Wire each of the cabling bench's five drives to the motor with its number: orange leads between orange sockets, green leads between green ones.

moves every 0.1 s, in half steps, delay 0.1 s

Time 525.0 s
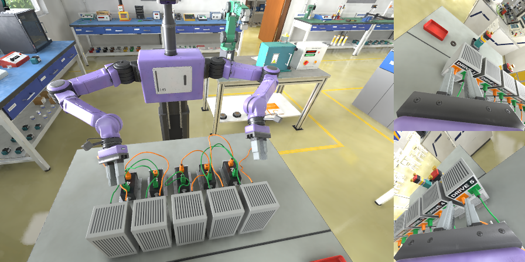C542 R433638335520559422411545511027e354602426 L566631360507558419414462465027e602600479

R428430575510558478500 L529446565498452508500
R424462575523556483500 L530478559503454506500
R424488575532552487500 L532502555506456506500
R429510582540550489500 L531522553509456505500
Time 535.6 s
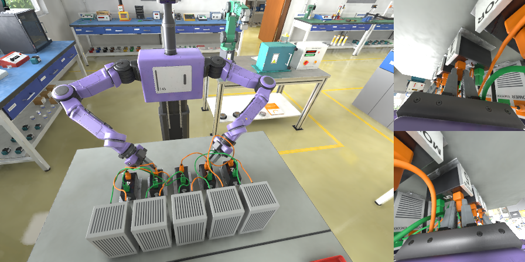C542 R455674374566574487519501598015e354611427 L518674385442574466550499413015e597613469

R502510496 L501512498504500497500
R501500498501500503500 L501502498503500499500
R501498498 L500498500
hold
hold
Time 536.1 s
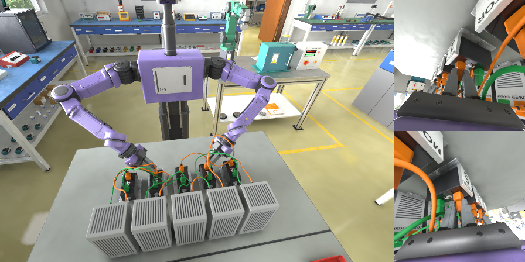C542 R455674374565575487519500598015e353610428 L518674385442575467550500413015e597613469

R501498498500500500500
hold
hold
R501498498501500498512 L500498500500502500512
hold
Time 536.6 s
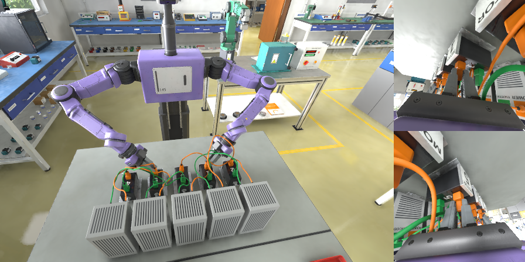C542 R455674374565575488518500598015e354610428 L518674385443575467550500413015e597613469

hold
hold
hold
hold
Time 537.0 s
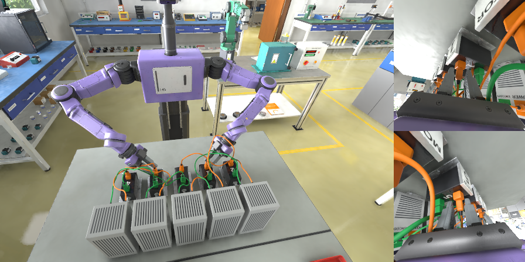C542 R455673374566575488518500598027e354610428 L518673385443575467549499413027e597613469

hold
R483480502 L517500511
R465458506 L529498522
R455424508 L526496541
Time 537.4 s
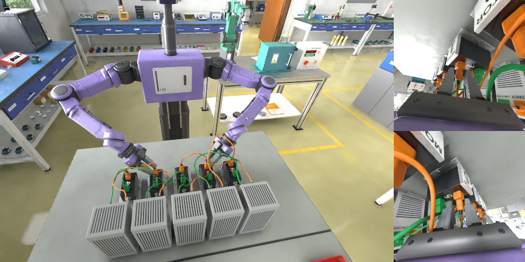C542 R454672374565575488518500598027e353610428 L520673385443575467549500413027e598612470

R459398510 L509494555
R468372505 L487492568e512492545
R477356501 L468492573
R484352500 L452486578505500496500
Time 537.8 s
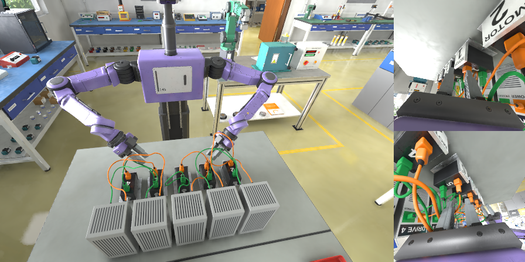C542 R447654375565575488519500598027e347603435 L521672395443575467549499413027e600610478

R489356503500498500540e493472505 L443474578507500490500
R491374504500498500540e499480502 L445460573512500482500
R491398504500500500540 L454452561514500478500
R492422502500500500528 L470462539509500482500
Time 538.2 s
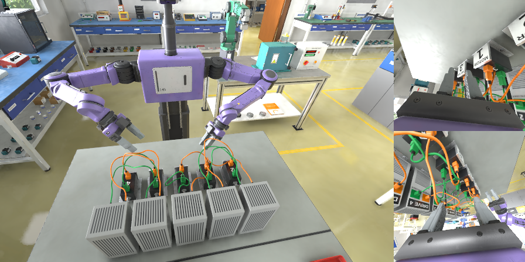C542 R445629376565575488518500598077e346598437 L511667409448580471549500413027e601608481

R495442502 L486480518506500489500
R499464502
R502484501 L500500500
hold
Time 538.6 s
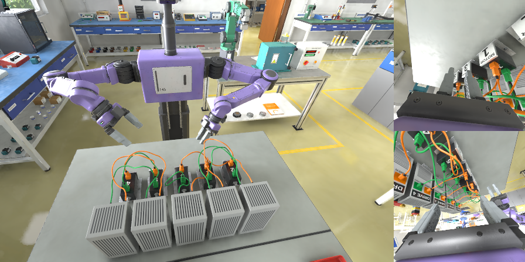C542 R444620376565575488518500598094e346596437 L509663412454585473550500413027e601607477

hold
hold
hold
hold
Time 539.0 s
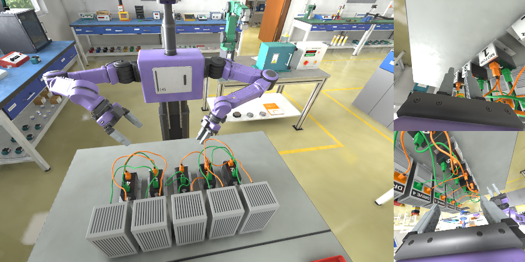C542 R444620376565575488518500598094e346596437 L509663412454585473550500413027e601607477

hold
R500500500 L501450507506500489500
L500400513514500478540e489466456
L507360517517500468540e489446444
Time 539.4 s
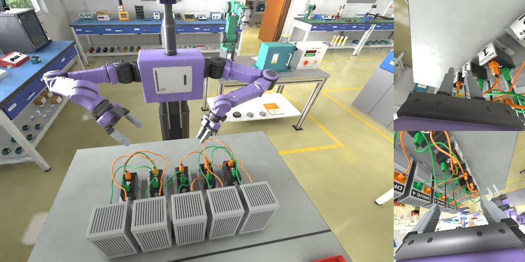C542 R444620376565575488518500598094e346596437 L509659413456586475550500413027e601606476

Re502500501 L514354516517500468540e483436443
L518360514515502472538e482430452
L518378514514502478500e480436460
L511420508510502485500e485454472
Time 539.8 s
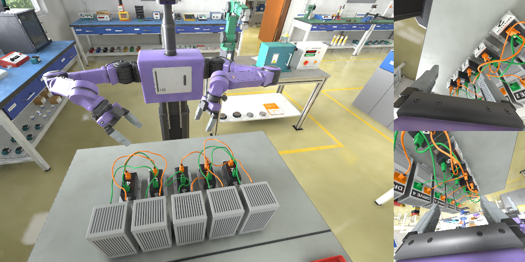C542 R444620376565575488518500598094e346596437 L511635415472595484550500413094e598596468

L506460506
hold
hold
hold
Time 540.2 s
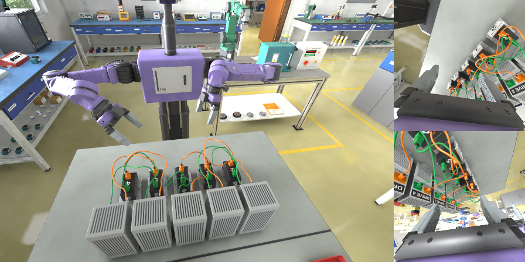C542 R444620376565575488518500598094e346595437 L512627416477596487549500413094e597590464

hold
L500500500
hold
hold
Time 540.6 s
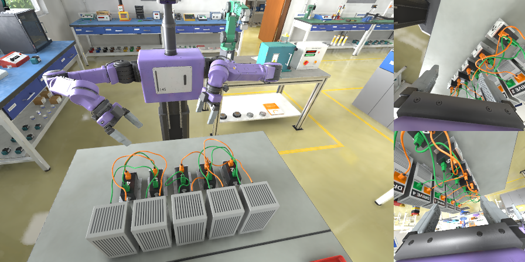C542 R444620376565575488518500598094e346595437 L512627416477596487549500413094e597590464

hold
hold
hold
hold
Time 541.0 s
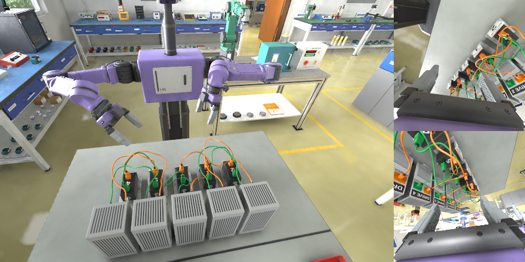C542 R444620376565575488518500598094e346595437 L512627416477596487549500413094e596590464

done
